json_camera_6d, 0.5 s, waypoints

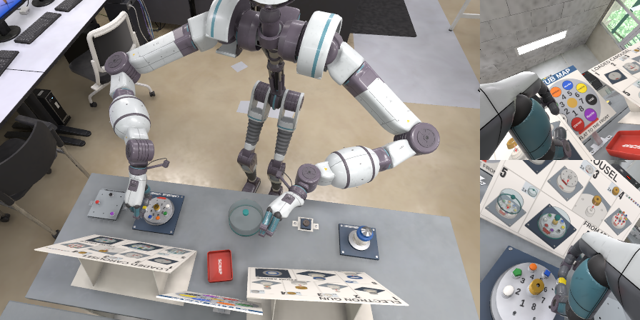R -382 195 1159, -1 62 78, -31 74 -60, 3, tips 24 41 133, 29 72 135, 9 55 79. L 82 251 965, -42 89 16, 39 2 92, 14, tips 24 -34 133, 26 -83 136, 9 -54 93. Camera 1104, -2 -59 -81
{"right": {"position": [-0.382, 0.195, 1.159], "rotation": [0.952, 0.245, -0.182, -0.305, 0.742, -0.597], "gripper": 0.003, "thumb": [0.024, 0.041, 0.133], "index": [0.029, 0.072, 0.135], "middle": [0.009, 0.055, 0.079]}, "left": {"position": [0.082, 0.251, 0.965], "rotation": [-0.819, -0.452, 0.353, 0.386, 0.022, 0.922], "gripper": 0.014, "thumb": [0.024, -0.034, 0.133], "index": [0.026, -0.083, 0.136], "middle": [0.009, -0.054, 0.093]}}

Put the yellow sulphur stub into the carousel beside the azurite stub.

{"right": {"position": [-0.381, 0.195, 1.162], "rotation": [0.953, 0.244, -0.181, -0.303, 0.743, -0.596], "gripper": 0.000, "thumb": [0.025, 0.052, 0.128], "index": [0.029, 0.060, 0.129], "middle": [0.009, 0.055, 0.079]}, "left": {"position": [0.082, 0.250, 0.965], "rotation": [-0.819, -0.452, 0.354, 0.386, 0.023, 0.922], "gripper": 0.015, "thumb": [0.024, -0.033, 0.133], "index": [0.025, -0.083, 0.135], "middle": [0.009, -0.054, 0.093]}}
